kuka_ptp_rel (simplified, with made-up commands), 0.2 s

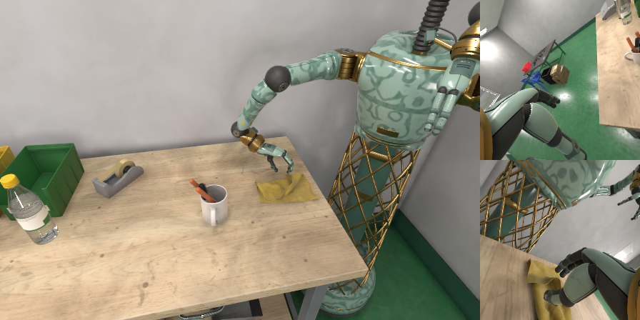R joints 93 30 -22 75 -128 85 4, 267 -263 881, -10 35 -93, -11 92 36, 35, tips 12 16 105, 17 63 105, 3 64 106. L joints 146 34 84 119 106 87 -96, 326 72 1216, 0 0 -100, -100 0 0, 81, tips 13 10 103, 18 -89 104, 3 -89 105. Torso joints 765. Camera 963 15 1495, -66 -43 -62, -55 84 1

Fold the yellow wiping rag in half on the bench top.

R: PTP_REL {A1 -4.61, A2 -0.37, A3 1.80, A4 -6.37, A5 -3.31, A6 4.62, A7 -2.03}
R: GRIP(35.1)
